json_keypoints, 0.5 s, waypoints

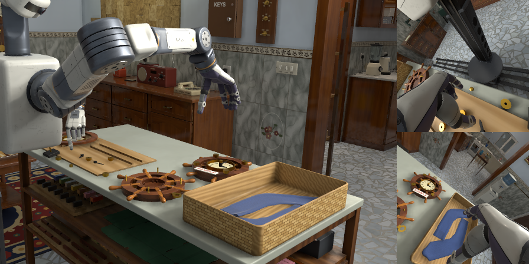R 435 -448 354, 0 0 -100, 100 0 0, 96, tips 15 -12 123, 21 106 124, 4 106 125, -13 107 122, -28 104 102. L 372 286 91, 9 9 -99, 62 77 12, 47, tips 15 -4 125, 15 -89 126, 7 -43 74, -10 -40 66, -21 -39 60. Base. Camera -483 -1298 599, 69 68 -25, 71 -70 3
{"right": {"points": [434.8, -448.4, 473.6, 377.2, -448.2, 353.5, 493.2, -448.5, 353.8], "thumb": [15.0, -12.0, 123.1], "index": [21.1, 105.7, 124.2], "middle": [4.0, 106.3, 125.3], "ring": [-12.5, 106.7, 121.6], "little": [-28.1, 104.4, 102.2]}, "left": {"points": [361.5, 275.2, 209.8, 392.5, 311.9, 94.9, 350.9, 260.4, 86.6], "thumb": [14.9, -4.4, 124.5], "index": [15.1, -88.8, 125.6], "middle": [6.5, -43.3, 74.4], "ring": [-9.7, -40.1, 65.9], "little": [-21.4, -38.7, 59.8]}, "base": [0.0, 0.0, 0.000]}

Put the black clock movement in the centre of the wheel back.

{"right": {"points": [435.0, -448.5, 473.5, 377.3, -448.4, 353.3, 493.3, -448.7, 353.6]}, "left": {"points": [326.1, 419.7, 198.6, 379.6, 429.4, 86.6, 314.8, 418.4, 74.6], "thumb": [15.4, -4.1, 124.2], "index": [15.1, -89.0, 125.6], "middle": [6.5, -43.4, 74.0], "ring": [-9.7, -40.1, 66.0], "little": [-20.8, -38.6, 59.8]}}
